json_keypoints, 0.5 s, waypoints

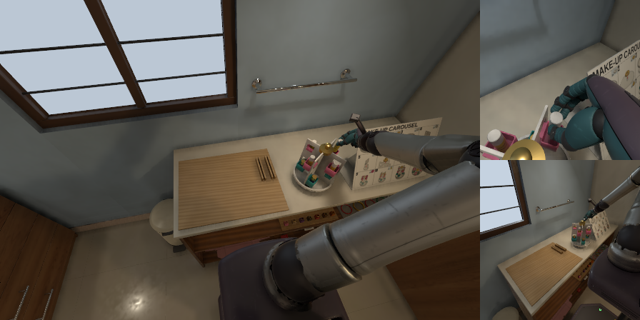R 485 -392 252, 43 27 -86, 54 -84 1, 14, tips 15 32 124, 24 61 125, 6 61 125, -10 42 57, -22 41 52. Base. Head -11 52. Camera 14 136 853, 60 -12 -79, -20 -98 0
{"arm": {"points": [432.6, -423.6, 354.9, 475.4, -377.3, 251.4, 493.9, -406.1, 251.8], "thumb": [15.3, 32.2, 124.4], "index": [23.6, 61.5, 125.5], "middle": [6.4, 61.3, 125.4], "ring": [-10.5, 41.9, 57.4], "little": [-21.8, 41.4, 52.1]}, "base": [0.0, 0.0, 0.000], "head": [-0.199, 0.908]}

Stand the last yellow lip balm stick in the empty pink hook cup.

{"arm": {"points": [437.2, -421.7, 324.1, 481.6, -381.7, 219.5, 492.4, -398.6, 219.6], "thumb": [16.1, 38.9, 122.5], "index": [23.4, 58.4, 124.6], "middle": [6.2, 59.1, 125.0], "ring": [-9.7, 41.4, 58.1], "little": [-21.4, 41.5, 52.0]}, "base": [0.1, -0.1, 0.001], "head": [-0.196, 0.908]}
